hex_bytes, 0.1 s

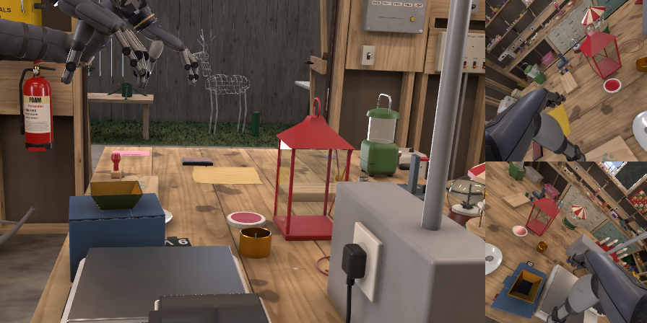R -221 80 888, 0 100 0, 99 0 16, 96, tips 15 -12 123, 21 106 124, 4 106 125, -13 107 122, -28 104 102. L -175 117 1333, 0 100 0, -99 0 -16, 96, tips 15 12 123, 21 -106 124, 4 -106 125, -13 -107 122, -28 -104 102. Camera 1224, 1 23 97, 100 -5 0

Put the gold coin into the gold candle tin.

8008048028008008000008008008008008008008007E6800800800800800800800800800800800800800000800800800800800800800800800800800800800800800
